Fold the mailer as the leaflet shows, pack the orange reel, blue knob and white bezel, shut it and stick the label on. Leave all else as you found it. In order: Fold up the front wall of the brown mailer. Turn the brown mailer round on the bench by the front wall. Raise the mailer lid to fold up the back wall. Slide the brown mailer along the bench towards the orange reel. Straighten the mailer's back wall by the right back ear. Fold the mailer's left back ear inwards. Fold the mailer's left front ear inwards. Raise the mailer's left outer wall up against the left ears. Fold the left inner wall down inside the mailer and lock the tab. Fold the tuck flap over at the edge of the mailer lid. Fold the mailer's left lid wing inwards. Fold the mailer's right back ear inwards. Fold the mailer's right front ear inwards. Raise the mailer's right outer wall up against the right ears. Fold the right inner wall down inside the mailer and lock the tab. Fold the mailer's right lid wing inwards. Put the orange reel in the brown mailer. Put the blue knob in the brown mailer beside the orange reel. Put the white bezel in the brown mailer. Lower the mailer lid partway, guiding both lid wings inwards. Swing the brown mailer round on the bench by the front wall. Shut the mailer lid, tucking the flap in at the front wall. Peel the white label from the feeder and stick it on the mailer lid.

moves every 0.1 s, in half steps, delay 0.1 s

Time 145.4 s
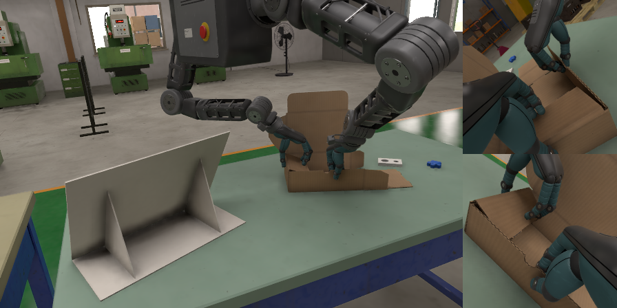C520 R573611499500600501484499599000t516540623i520552625m505550623r488548622e577511401 L547607522507600499400507506053t515495625i521428625m504426625r488429621e443557573

Lt501486499i500506499m500504500r500503500
Lt501484499i500507499m500505500r500504500
Lt501482499i500506499m500505500
Lt501482499
Lt502481499i500503500
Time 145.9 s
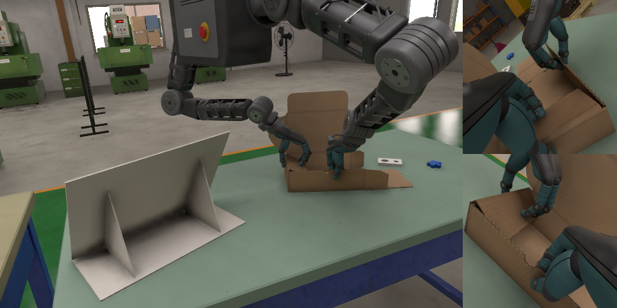C520 R573611499500600501484499599000t516540623i520552625m505550623r488548622e577511401 L547607522505600500400505505044t514491624i521434624m504431624r488433621e443557572

Lt502482499i500502500
Lt502487499i500499500m500499500
Lt501489499i500498500
L506502501500500500500t502485499i500499500
L503510502500500504500t502475496i500506498m500503499
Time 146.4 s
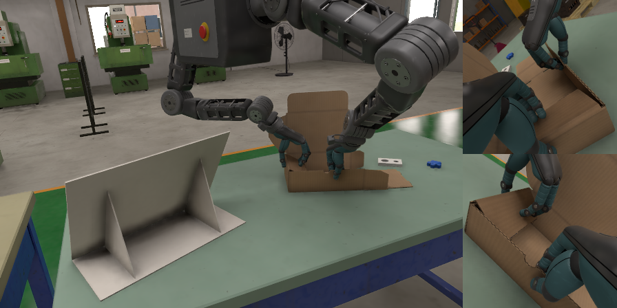C520 R573611499500600501484499599000t516540623i520552625m505550623r488548622e577511401 L546607522505600500400505505041t514490624i521436624m504433624r488434621e443557572

L499518502499500509500t502474496i500508498
L496524502t502471495i500512497m500507499r500505500
L496530502t503473495i499510498m500507499r500506500
L493536503t503473495
L495536504t503475494i500506498
